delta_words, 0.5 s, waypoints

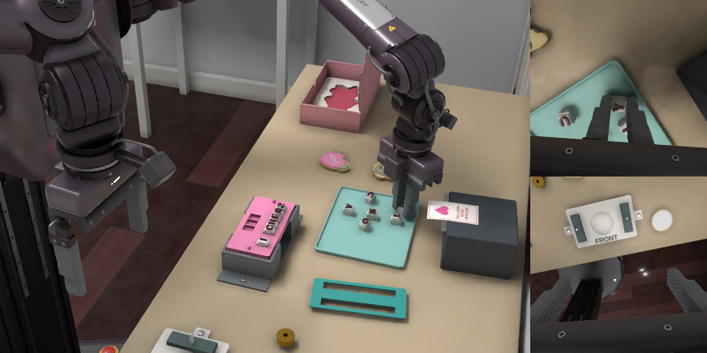R -179 544 630, 0 100 0, -43 0 -90, 110. L 244 772 1016, 0 100 0, 56 0 -83, 17. Base. Camera 795, 0 57 82, 100 0 0

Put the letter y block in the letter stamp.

R near 1 tipaway 0 L left 32 up 65 near 11 cw 20 close 17 B500500500
